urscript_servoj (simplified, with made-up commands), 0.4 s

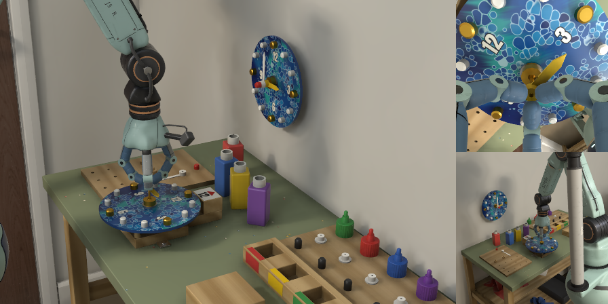R joints 8 17 129 2 26 162, 353 -56 104, 1 -1 -100, -99 -14 -1, 10, tips 0 -14 133, 11 6 132, -11 6 132. Torso joints 278. Base. Camera -145 -1325 779, 43 81 -41, 88 -47 1
servoj([0.1475, 0.3014, 2.2446, 0.0350, 0.4555, 2.8199])
rq_move(238)
set_thumb([0.000, -0.014, 0.133])
set_index([0.011, 0.006, 0.132])
set_middle([-0.011, 0.006, 0.132])
set_torso([0.278])
set_base([0.000, 0.000, 0.0000])

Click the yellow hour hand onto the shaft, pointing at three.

servoj([0.1459, 0.3348, 2.2493, 0.0379, 0.4174, 2.8184])
rq_move(228)
set_thumb([0.000, 0.009, 0.112])
set_index([-0.016, -0.011, 0.102])
set_middle([0.015, -0.011, 0.101])
set_base([0.000, 0.000, -0.0001])
